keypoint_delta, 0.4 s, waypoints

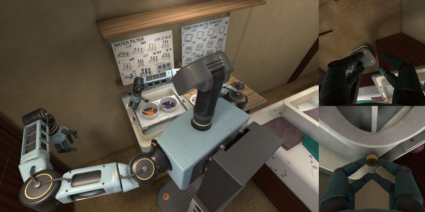R -225 753 744, -32 94 11, -36 -1 -93, 18, tips 18 -17 131, 19 17 131, -19 6 127, -19 -6 127. L -474 651 381, 18 98 2, -10 0 100, 33, tips 18 25 131, 19 -25 131, -19 -25 131, -19 25 131. Base. Camera 828, -4 72 70, 100 6 0

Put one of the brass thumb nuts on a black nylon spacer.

R493500493538502521504502532t500497500i500503500m500503500r500497500 L500500500501501496500500505i500500500m500500500r500500500 B500500500
